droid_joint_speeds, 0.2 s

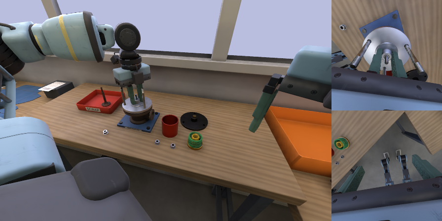R joints 153 9 -84 87 120 -101 82, 432 17 207, 0 0 -100, 0 -100 0, 110. L joints 19 111 23 109 113 -90 110, 426 447 100, 0 -1 -100, 100 -10 0, 22. Torso joints 321. Camera 203 63 358, 57 58 -58, 71 -70 0

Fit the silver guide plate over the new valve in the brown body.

[0.02, -0.01, 0.01, -0.02, 0.01, -0.02, -0.01, 0.00, -0.06, -0.06, 0.09, 0.01, -0.05, -0.04, 0.03, 1.00, -0.010]
